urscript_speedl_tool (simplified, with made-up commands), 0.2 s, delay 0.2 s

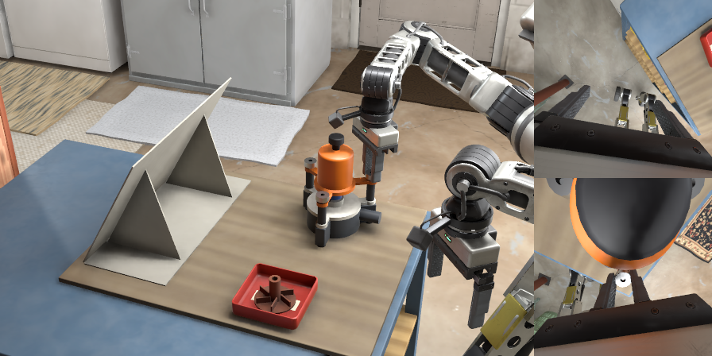R 210 825 1360, 0 100 0, -37 0 93, 25. L 267 730 856, 0 100 0, -31 0 95, 110. Base. Camera 963, -1 52 85, 100 1 0

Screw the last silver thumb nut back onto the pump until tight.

right: speedl(in_tool([-0.001, -0.004, 0.000, 0.01, 0.02, 2.06]), a=5)
right: rq_move(255)
left: speedl(in_tool([0.000, 0.000, 0.000, 0.00, 0.00, 0.00]), a=5)
left: rq_move(0)
set_base([0.000, 0.000, 0.00])
